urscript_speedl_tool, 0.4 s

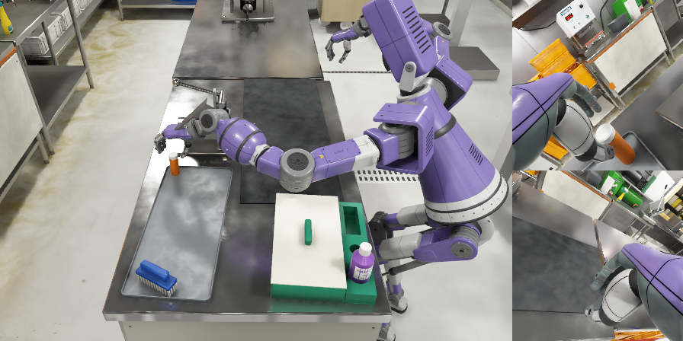R 323 760 1635, -9 100 4, -90 -10 41, 24, tips 15 27 124, 21 67 125, 4 67 125, -13 67 121. L -266 857 1149, -29 95 8, 92 30 -27, 54, tips 15 -12 125, 21 -81 125, 5 -81 125, -13 -82 122. Base. Camera 958, 0 63 77, 100 0 0

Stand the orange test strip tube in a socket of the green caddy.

speedl(in_tool([0.000, 0.000, 0.000, 0.00, 0.00, 0.00]), a=5) # right
rq_move(189) # right
set_thumb([0.000, 0.000, 0.000]) # right
set_index([0.000, 0.000, 0.000]) # right
set_middle([0.000, 0.000, 0.000]) # right
set_ring([0.000, 0.000, 0.000]) # right
speedl(in_tool([0.000, 0.015, 0.050, 0.00, 0.01, 0.02]), a=5) # left
rq_move(112) # left
set_thumb([0.000, 0.000, 0.000]) # left
set_index([0.000, 0.000, 0.000]) # left
set_middle([0.000, 0.000, 0.000]) # left
set_ring([0.000, 0.000, 0.000]) # left
set_base([0.000, 0.000, 0.000])
